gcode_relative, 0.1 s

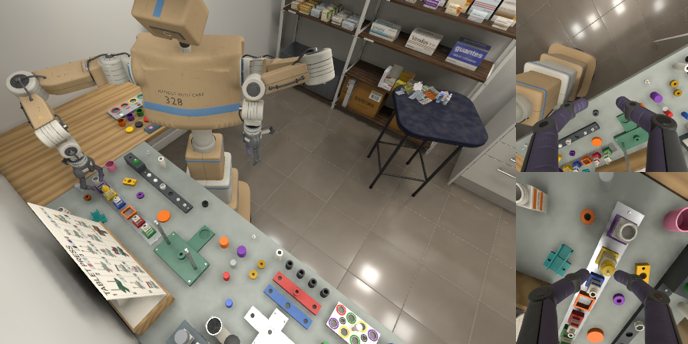R 292 -428 121, 1 0 -100, -96 29 -1, 32, tips 0 -25 146, 0 24 146. L 285 244 302, 1 0 -100, 93 36 1, 37, tips 0 27 146, 0 -27 147. Base. Camera 944 227 1081, -60 4 -80, 2 100 4

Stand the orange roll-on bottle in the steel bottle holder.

T1 G91 G1 X12.3 Y-16.7 Z1.5 A-0.5 B-0.9 C-10.9 S50.3
T2 G91 G1 X0.0 Y0.0 Z0.0 A0.0 B0.0 C0.0 S37.4
